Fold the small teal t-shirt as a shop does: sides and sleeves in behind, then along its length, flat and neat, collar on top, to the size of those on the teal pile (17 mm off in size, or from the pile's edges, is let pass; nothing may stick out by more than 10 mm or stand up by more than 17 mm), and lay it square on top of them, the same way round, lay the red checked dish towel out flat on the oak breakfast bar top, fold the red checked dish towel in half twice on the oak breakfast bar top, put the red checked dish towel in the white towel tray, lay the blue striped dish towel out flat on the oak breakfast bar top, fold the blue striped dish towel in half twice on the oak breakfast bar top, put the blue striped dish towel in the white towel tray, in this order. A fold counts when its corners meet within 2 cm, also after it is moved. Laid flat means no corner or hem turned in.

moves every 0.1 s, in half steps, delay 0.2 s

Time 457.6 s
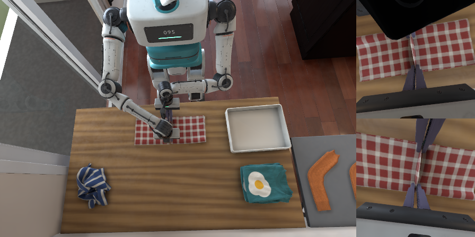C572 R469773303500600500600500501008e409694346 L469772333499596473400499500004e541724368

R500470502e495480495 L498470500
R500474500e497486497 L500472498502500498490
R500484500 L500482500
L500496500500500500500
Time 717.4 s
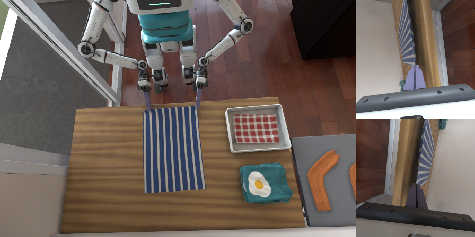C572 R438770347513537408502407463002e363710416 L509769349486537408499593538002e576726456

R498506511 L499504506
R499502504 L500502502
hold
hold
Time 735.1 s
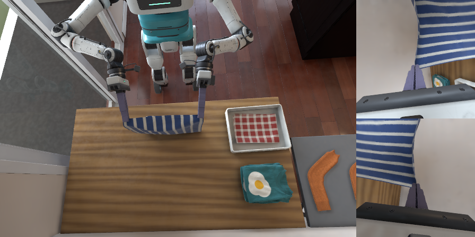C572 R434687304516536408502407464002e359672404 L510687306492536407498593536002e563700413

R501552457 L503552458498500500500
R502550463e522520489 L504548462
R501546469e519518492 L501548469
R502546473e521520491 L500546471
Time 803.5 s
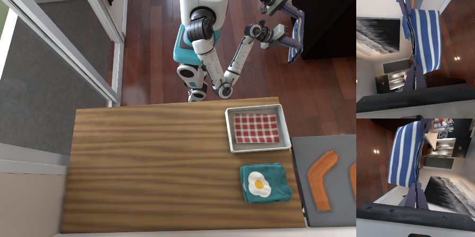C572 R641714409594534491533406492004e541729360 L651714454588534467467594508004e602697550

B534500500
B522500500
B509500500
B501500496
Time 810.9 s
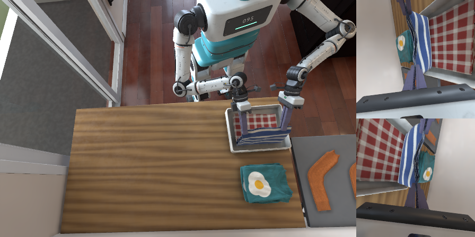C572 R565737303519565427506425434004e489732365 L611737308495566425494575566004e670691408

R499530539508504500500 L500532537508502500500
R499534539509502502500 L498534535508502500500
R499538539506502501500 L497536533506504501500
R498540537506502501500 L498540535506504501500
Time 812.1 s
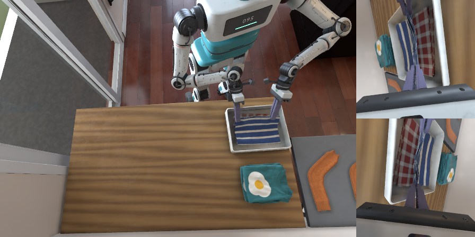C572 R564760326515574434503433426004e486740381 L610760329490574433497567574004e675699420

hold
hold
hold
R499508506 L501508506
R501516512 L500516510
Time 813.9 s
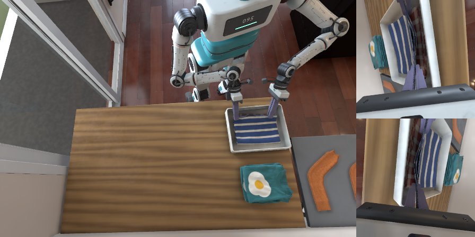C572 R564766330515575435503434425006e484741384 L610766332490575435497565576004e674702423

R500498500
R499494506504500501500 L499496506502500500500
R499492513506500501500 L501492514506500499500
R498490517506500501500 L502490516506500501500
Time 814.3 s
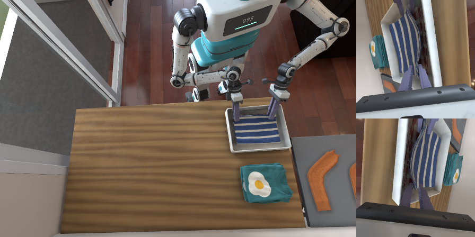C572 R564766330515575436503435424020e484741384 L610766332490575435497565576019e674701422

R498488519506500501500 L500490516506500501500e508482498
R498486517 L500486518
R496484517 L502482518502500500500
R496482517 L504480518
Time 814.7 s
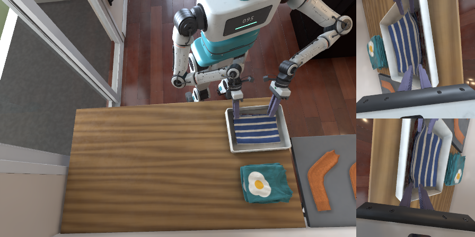C572 R564763334515578439504438421020e486742384 L610763335490578438497562578019e676699422

R496478519 L502476520
R498464527496502499500 L500466527496500499500
R498450535492502500500 L500452535490500500500
R499444539488500501500 L499446539488500501500
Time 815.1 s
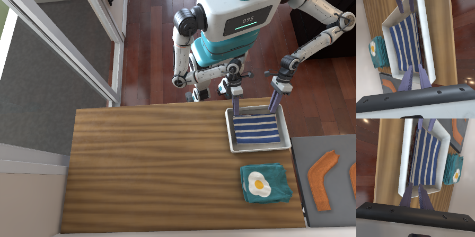C572 R563758338515578439503438422020e487742384 L611758340490578438497562579019e678696424

R498448535490500500500e526504508 L498448537490500500500
R498470521494500499500e519506512 L498468521
R499492506
L498500498500500500500
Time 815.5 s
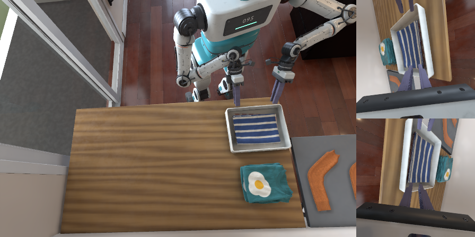C572 R562747346515573433503432427020e492743386 L611747348490573432497568573019e682692432

hold
hold
hold
hold
L500502500
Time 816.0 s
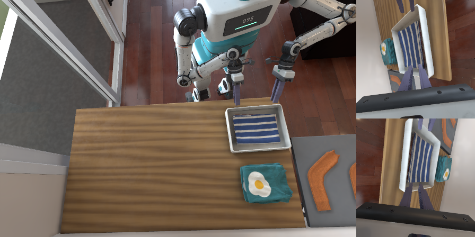C572 R562747346515573433503432427020e493743386 L610746348490573432497568573019e682693432

R502500502 L500502502
hold
R500500500
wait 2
B496500500
B486500500
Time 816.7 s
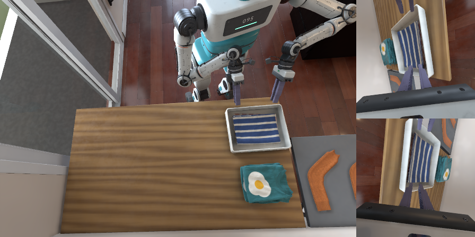C572 R563747346515573433503432427020e493743386 L610747348490573432497568573019e682693432

B473500500
B459500500
L498498502 B449500500
B443500500
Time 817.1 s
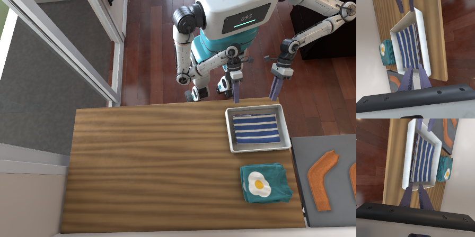C572 R560747354515573433503432427020e489743396 L608747356490573432497568573019e678693443

B442500500
B445500500
B451500500
B460500500
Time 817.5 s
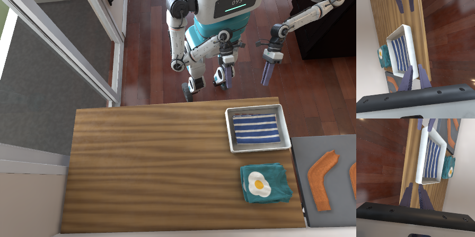C572 R552747375515573433503432427020e483743415 L600747377490573432497568573019e672693461

B473500500
B488500500
hold
hold
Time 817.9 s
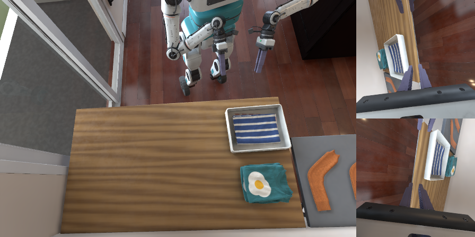C572 R546746393515572433503431427020e476743433 L594746395490572432497568573019e665693479

hold
hold
hold
hold
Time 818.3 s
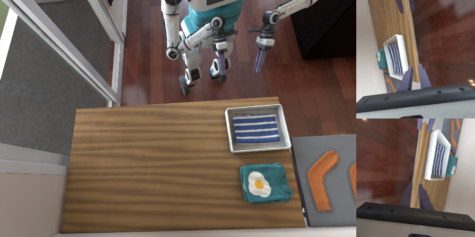C572 R546747392515573433503432427020e477743432 L594747394490573432497568573019e665693478

R500500500500500500536 L500500500500500500536
hold
hold
hold
hold
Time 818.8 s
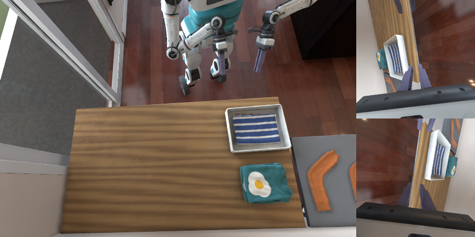C572 R546747392515573433503432427039e477743432 L594747394490573432497568573019e665693478

hold
hold
hold
R500500500500500500536 L500500500500500500537
hold
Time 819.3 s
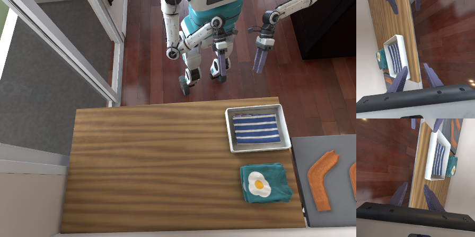C572 R546747392515573433503432427056e477743432 L594747394490573432497568573055e665693478

hold
hold
hold
hold
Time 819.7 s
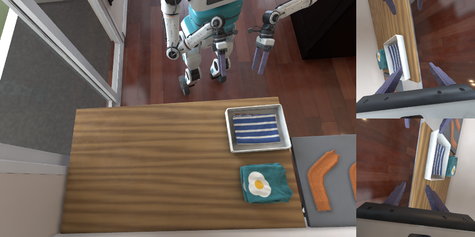C572 R546747392515573433503432427090e477743432 L594747394490573432497568573092e665693478

R500500500500500500536 L500500500500500500535
hold
hold
hold
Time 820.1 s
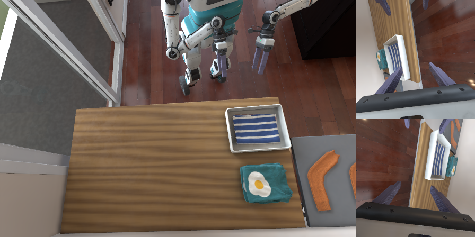C572 R546747392515573433503432427124e477743432 L594747394490573432497568573092e665693478

hold
hold
hold
hold
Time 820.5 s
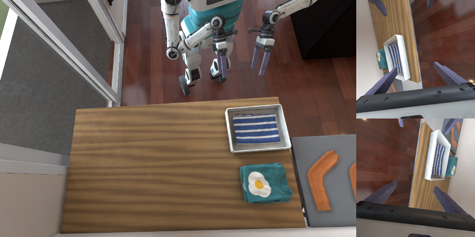C572 R546747392515573433503432427128e477743432 L594747394490573432497568573127e665693478

hold
hold
hold
hold
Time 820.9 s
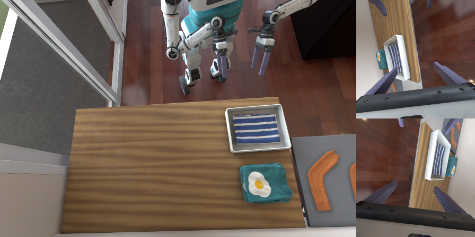C572 R546747392515573433503432427128e477743432 L594747394490573432497568573127e665693478

hold
hold
hold
hold
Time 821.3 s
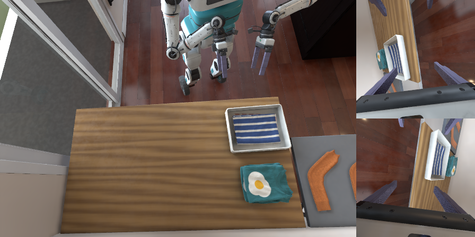C572 R546747392515573433503432427128e477743432 L594747394490573432497568573127e665693478

done
